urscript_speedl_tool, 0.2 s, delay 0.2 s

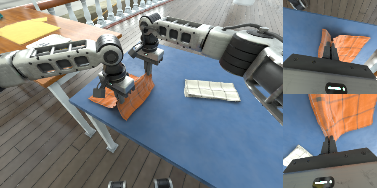R 30 370 445, 0 100 0, -83 0 56, 2. L -80 370 281, 0 100 1, -83 0 56, 2. Base. Head -3 50. Camera 1265, 0 77 64, 100 0 0

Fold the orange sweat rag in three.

speedl(in_tool([-0.021, -0.014, -0.106, -0.11, 0.00, 0.11]), a=5) # right
rq_move(255) # right
speedl(in_tool([-0.021, 0.000, -0.103, -0.11, 0.00, 0.12]), a=5) # left
rq_move(255) # left
set_base([0.000, 0.000, 0.00])
set_head([0.00, 0.00])
